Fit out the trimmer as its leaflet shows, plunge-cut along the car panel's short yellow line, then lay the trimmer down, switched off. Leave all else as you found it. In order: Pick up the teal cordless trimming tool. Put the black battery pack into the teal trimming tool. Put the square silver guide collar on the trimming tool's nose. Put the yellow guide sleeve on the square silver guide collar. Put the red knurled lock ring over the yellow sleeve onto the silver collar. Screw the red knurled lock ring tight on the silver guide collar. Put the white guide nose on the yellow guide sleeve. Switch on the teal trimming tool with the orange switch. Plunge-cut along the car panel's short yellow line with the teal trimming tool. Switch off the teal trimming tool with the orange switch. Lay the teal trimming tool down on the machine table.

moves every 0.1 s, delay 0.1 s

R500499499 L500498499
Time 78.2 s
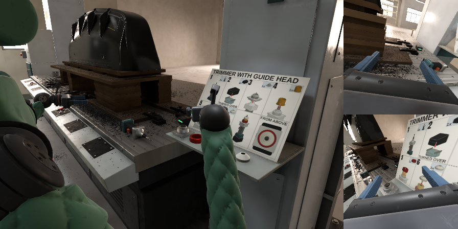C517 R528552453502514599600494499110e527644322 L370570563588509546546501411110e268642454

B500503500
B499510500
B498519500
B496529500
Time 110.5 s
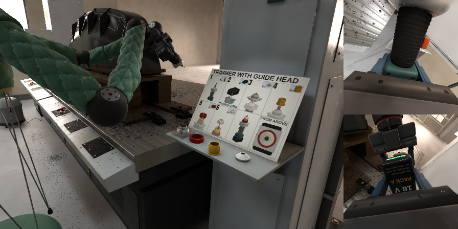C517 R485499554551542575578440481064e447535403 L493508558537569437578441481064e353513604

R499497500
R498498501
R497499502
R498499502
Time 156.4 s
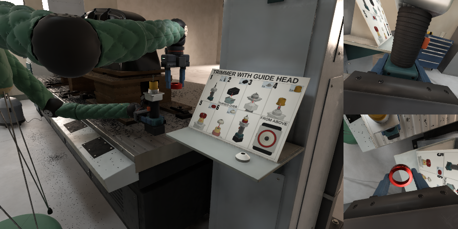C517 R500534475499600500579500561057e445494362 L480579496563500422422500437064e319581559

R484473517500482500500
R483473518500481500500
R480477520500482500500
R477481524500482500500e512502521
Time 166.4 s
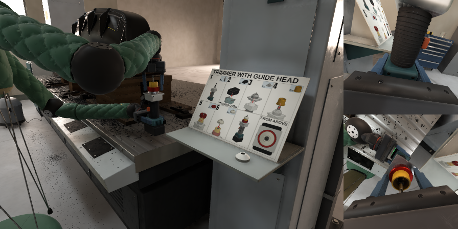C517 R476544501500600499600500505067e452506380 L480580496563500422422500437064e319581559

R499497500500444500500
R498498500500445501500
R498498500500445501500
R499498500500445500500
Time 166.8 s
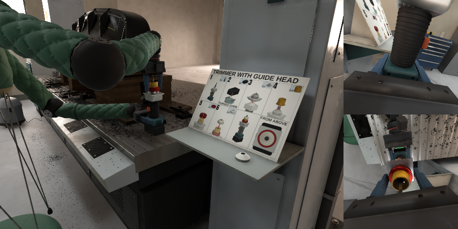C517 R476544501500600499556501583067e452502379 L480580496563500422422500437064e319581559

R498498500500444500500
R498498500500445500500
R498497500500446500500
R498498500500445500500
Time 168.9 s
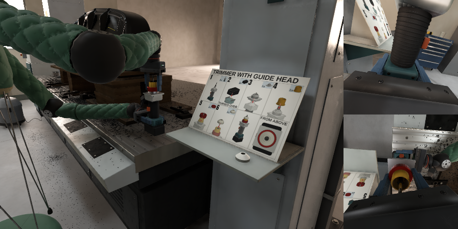C517 R476544501501600499430501571057e453500378 L480580496563500422422500437064e319581559

R498498500500556499500
R498498500500556499500
R499498500500555499500
R499498500500555499500
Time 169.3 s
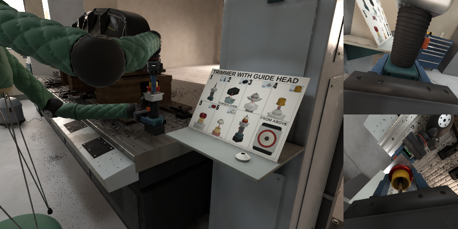C517 R476544501500600499505501600057e452502379 L480580496563500422422500437064e319581559

R498498500500556499500
R498499500500555499500
R498498500500556499500
R498498500500556499500
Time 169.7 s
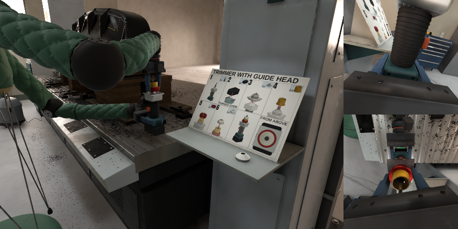C517 R476544501500600499569501572057e452504379 L480580497563500422422500437064e319581559

R498498500500556499500
R499498500500556499500
R499498500500554499500
R499498500500554499500
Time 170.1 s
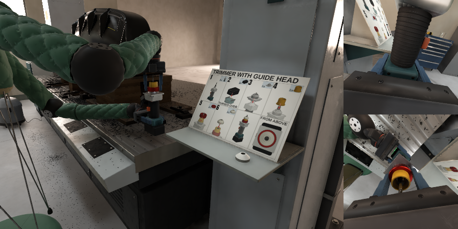C517 R476544501499600499600501496057e451506380 L480580496563500422422500437064e319581559

R498498500500555499500
R498498500499556499500
R498498500499556499500
R499498500499556499500
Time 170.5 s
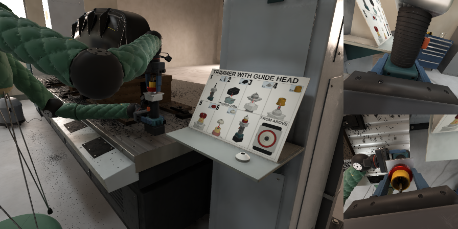C517 R475544501499600500566501425057e451509380 L480580496563500422422500437064e319581559

R499498500499556499500
R499499500499555499500
R499498500499555499500
R498498500499556499500
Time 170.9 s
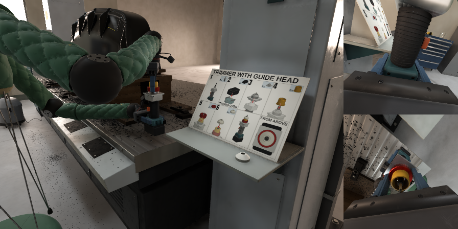C517 R476544502499600501489501401057e450513380 L480580496563500422422499437064e319581559

R498498500499556499500
R499498500499555500500
R499498499500556500500
R498499500500549499500
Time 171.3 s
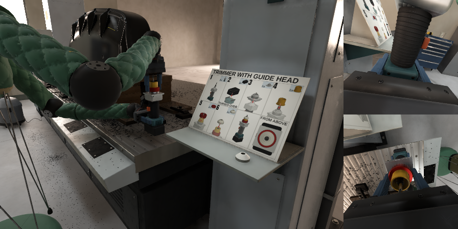C517 R476544502500600500419500442057e448517382 L480580496563500422422499437064e319581559

R498498500499531499500
R498498500499511500500
hold
hold
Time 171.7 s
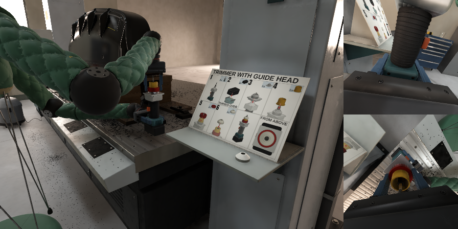C517 R476544502501600500401500485057e448520383 L480580496563500422422500437064e319581559

R498498500500500500500
R498498500500500500514
R498498500500500500510
hold
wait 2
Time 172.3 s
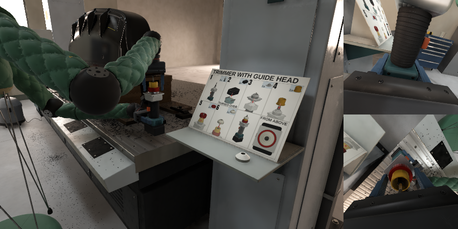C517 R476544502500600500401500485067e448520383 L480580496563500422422500437064e319581559

R499498500500486500500
R499498500500463500500
R498498500500449500500
R498497500500445500500
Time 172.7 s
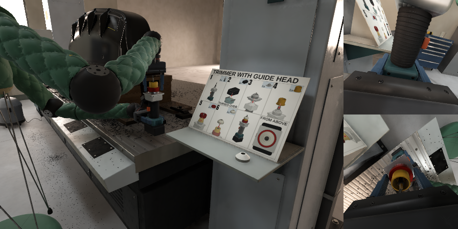C517 R476544502500600500408500461067e448518382 L480580496563500422422500437064e319581559

R498497500500444500500
R498498500500444500500
R498498500500445500500
R498498500500445500500
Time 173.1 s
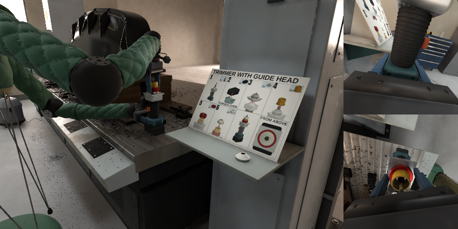C517 R476544501500600500466500406067e450513381 L480580496563500422422500437064e319581559

R498498500500444500500
R498498500500444500500
R499498500500444500500
R499497500500444500500
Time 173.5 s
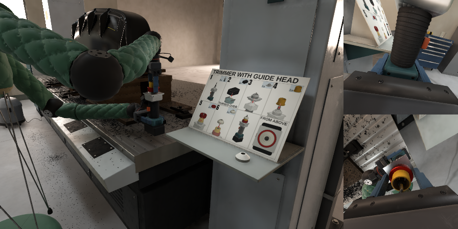C517 R476544501500600500555500417067e451509380 L480580496563500422422500437064e319581559

R498498500500444500500
R498498500500445500500
R498498500500446500500
R498497500500444500500
